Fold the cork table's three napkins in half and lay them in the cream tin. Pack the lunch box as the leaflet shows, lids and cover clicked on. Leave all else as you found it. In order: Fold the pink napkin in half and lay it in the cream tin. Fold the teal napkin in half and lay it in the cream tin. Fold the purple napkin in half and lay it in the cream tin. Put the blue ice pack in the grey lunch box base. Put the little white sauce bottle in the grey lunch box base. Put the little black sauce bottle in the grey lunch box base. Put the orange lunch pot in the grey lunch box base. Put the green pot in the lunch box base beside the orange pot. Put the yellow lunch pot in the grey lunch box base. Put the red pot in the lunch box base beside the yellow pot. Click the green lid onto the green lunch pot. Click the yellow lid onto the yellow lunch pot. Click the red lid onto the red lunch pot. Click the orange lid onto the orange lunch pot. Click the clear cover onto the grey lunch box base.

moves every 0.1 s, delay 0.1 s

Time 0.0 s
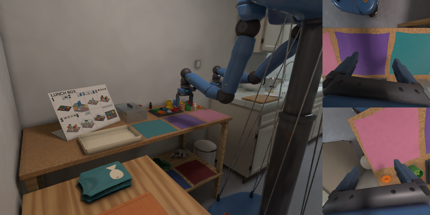C517 R619596646500600500408500460094e670544585 L544596567500600500408500460094e596562512

hold
R500500500500498500500 L502500501500502500500
R500500499500494500496 L504500503500505500496
R501501499500489500500 L507501506500509500500
R501501498500486500497 L510501509500512500497
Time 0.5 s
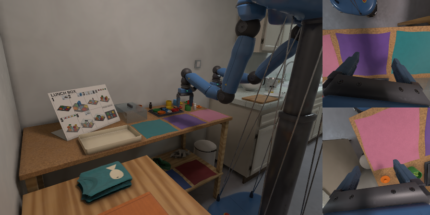C517 R619596646500600500411500454090e670544585 L545596568500600500406500465090e596562512

R501501498500484500500 L511502510500513500500
R501502498500484500497 L510502509500513500497
R501502499500484500500 L510501509500513500500
R501501499500484500497 L511501510500513500497
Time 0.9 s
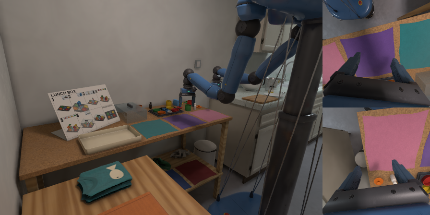C517 R619597645500600500425500434084e671544584 L549597573500600499401500484084e597562512

R501501498500484500500 L511502510501513500500
R501501498500484500497 L511502509501514500497
R501501498500484500500 L511501509500514500500
R501501498500484500500 L511501510500513500500
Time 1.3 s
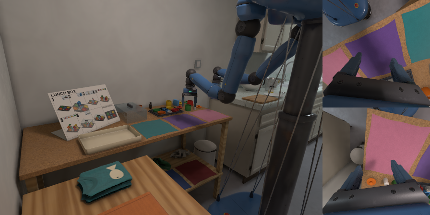C517 R620598644500600500444500417078e671545584 L554598577499600500400499505078e598562513

R500502498500484500500 L510501509500513500500
R500502499500484500495 L511502509500513499495
R501502499500484500500 L511502510500513499500
R501501498500484500497 L510501510500513500497
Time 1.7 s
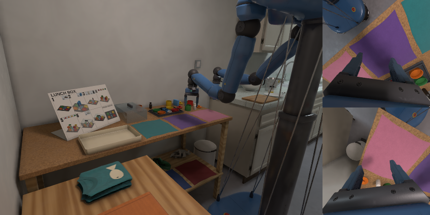C517 R620599644500600500466500406073e671545583 L559599581500600500403500526073e598561515

R501501498500484500500 L510501509500513500500
R501501498500484500497 L511501509501514500497
R501501498500484500500 L511501510501514500500
R501501498500484500500 L511502510500513500500
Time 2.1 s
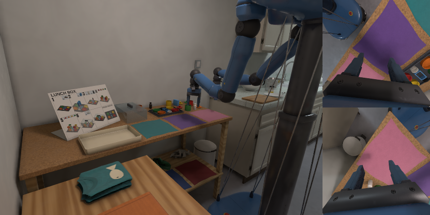C517 R620600643500600500491500400067e672546583 L564600586500600500411500545067e599561516

R501501499500486500500 L509501508500511500500
R500501499500490500500 L506501505500508500500
R500500499500494500500 L503500503500504500500
L502500501500502500500
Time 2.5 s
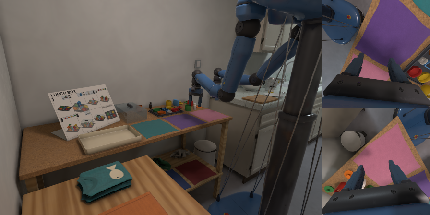C517 R620600642500600500510500400067e672546582 L567600589500600500419500558067e599561518

R500500500
hold
R501500500500500500497 L500499500500500500497
R501500500500498500500 L503500505500501500500
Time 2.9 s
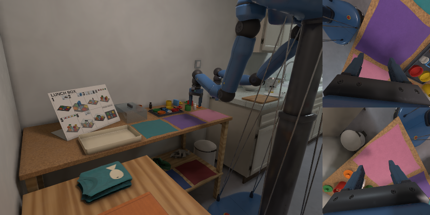C517 R620600642500600500511500401067e672546582 L567600589500600500419500559067e599561518

R501500499500495500500 L509501512500504500500
R502503499500491500495 L515503520500507500500
R503506499500487500492 L519505527500509500500
R503509499500485500500 L520509529500510500492
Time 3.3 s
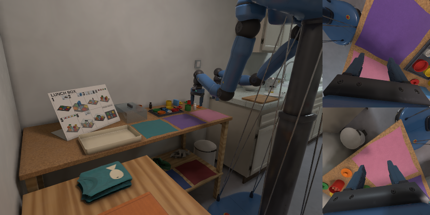C517 R621601642500600500521500402056e673547582 L572601596500600500424500565064e599560522

R503512499500485500496 L520512528501511500488
R502515499500485500500 L519514525501511500500
R502516499500485500497 L518516523500511500497
R501520499500487500500 L516520522500509499500
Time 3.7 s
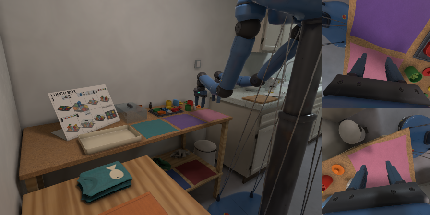C517 R622607642500600500544500410049e674548581 L581607608499600500436500577049e600557530

R501526499500491500500 L515525521501506499500
R500525499500494501500 L512525517501504500500
R500521499501496501500 L509521511
R500513500 L505513506500501500500
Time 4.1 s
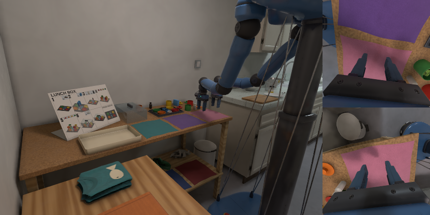C517 R622618642500600500555500417049e674548581 L586618617500600500443500582049e601554537

R500505499500500500497 L502505501500501500497
R500500500500500500497
R500499499500500500497
hold
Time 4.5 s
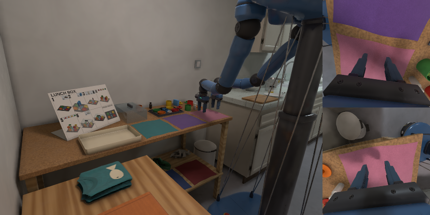C517 R623620641500600500556500417046e673547581 L587620618500600500444500583046e601554539

R500500500
hold
hold
hold
R501502499 L500503500
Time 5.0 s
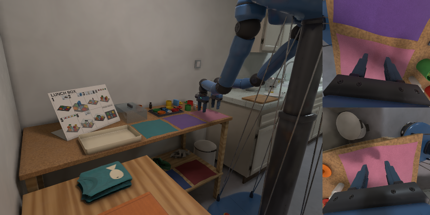C517 R622620641500600500556500417046e673547581 L587620618500600500444500583046e601554539

R502506499 L500506500
R503510499500501500500 L501509500
R504511500 L501511500501501500500
R503512500 L500512500
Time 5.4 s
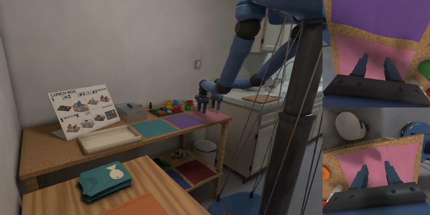C517 R623623641500600500555500417046e674547581 L587623618500600500444500583046e601553539

R502512499500501500500 L500513500500501500500
R501512499 L500513500
R501512499 L500512499
R500510500 L500509500
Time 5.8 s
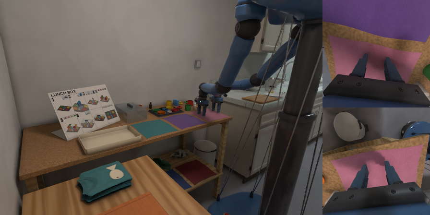C517 R624628641500600500554500416046e673547582 L587629618500600500445500584046e601553540

R500506500 L500506500
R500502500
hold
hold
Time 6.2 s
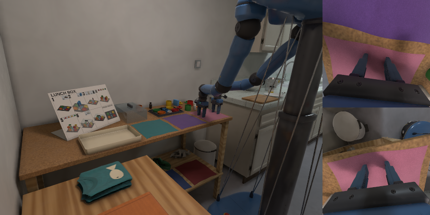C517 R624631641500600500554500416046e672546583 L587631618500600500445500584046e600552541

R500501500500500500493 L500503500500500500493
hold
hold
R500502500500500500504 L500502500500500500504
hold
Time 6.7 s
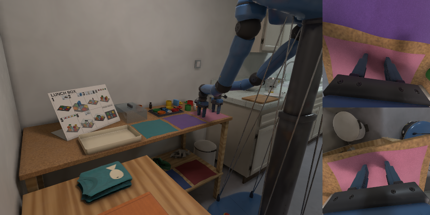C517 R624631641500600500554500416046e673546583 L587631618500600500445500584046e600552542

hold
R499501501500500500493 L500503500500500500492
hold
R499501501500500500492
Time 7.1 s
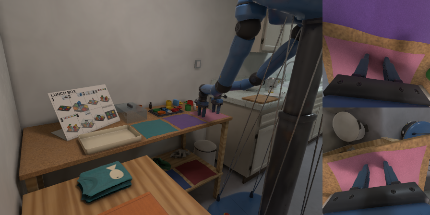C517 R624631641500600500554500416040e672546583 L587631618500600500446500584040e600552542

hold
hold
hold
R500501501500500500492 L500502500500500500492
hold
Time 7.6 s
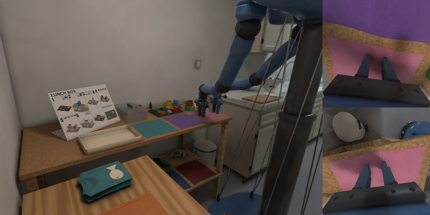C517 R624631641500600500554500416032e672546583 L587631618500600500446500584032e601552541

hold
hold
R500501500500500500492 L500502500500500500492
hold
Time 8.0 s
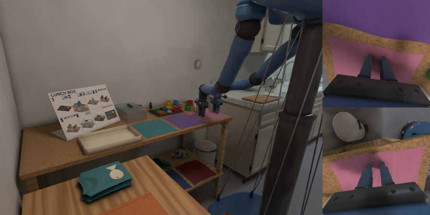C517 R624631641500600500554500416018e672546583 L588631618500600500445500584018e601552541

hold
hold
R500501501500500500493 L500502500500500500492
hold
hold
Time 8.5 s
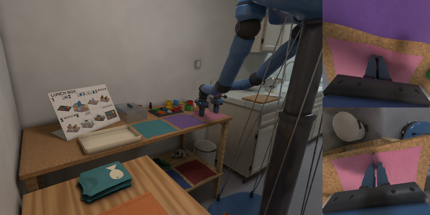C517 R624631641500600500555500416012e672546583 L588631618499600500445500584009e601552541

hold
R500501501500500500494 L500502500500500499497
hold
L500503500500500500500
L500503500500500500495
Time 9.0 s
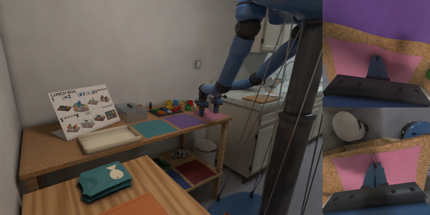C517 R624631641500600500555500416007e672546583 L588631618500600500446500584002e600552541

hold
hold
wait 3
L500498500
L500493500500500500528
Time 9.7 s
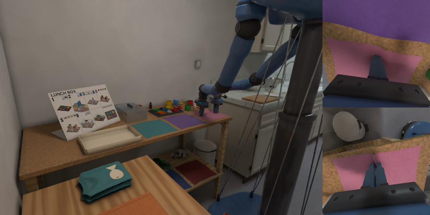C517 R624631641500600500555500416007e672546583 L588631618500600500446500584000e600552541

L501491501
L502494501500500500540
L502496501500500500540
L501498501500500500536
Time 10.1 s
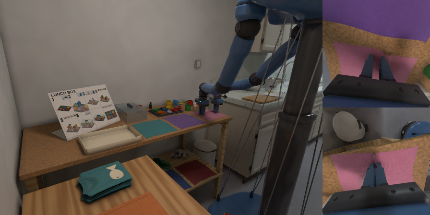C517 R624631641500600500555500416007e672546583 L588628618500600500445500584027e601553541

hold
hold
L500501501
L500503501
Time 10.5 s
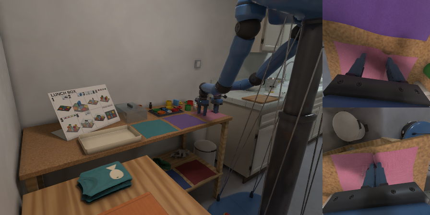C517 R624631641500600500555500416007e672546583 L588628618500600500445500584056e601553541

L500505500
L500507500
L500507500
L500505500
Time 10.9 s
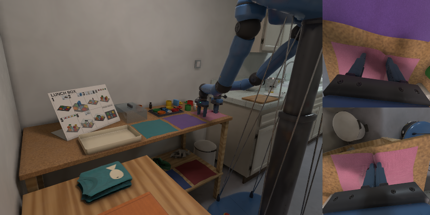C517 R624631641500600500555500416007e672546583 L588630618500600500445500584056e601552541

L500503500
hold
hold
L500502501500500500492
hold
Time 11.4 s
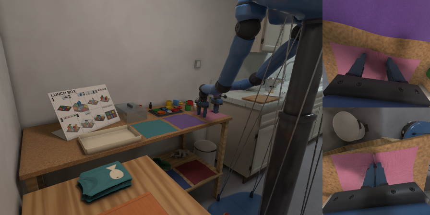C517 R624631641500600500555500416007e672546583 L588631618500600500446500584056e601552542

hold
hold
L500502500500500500492
hold
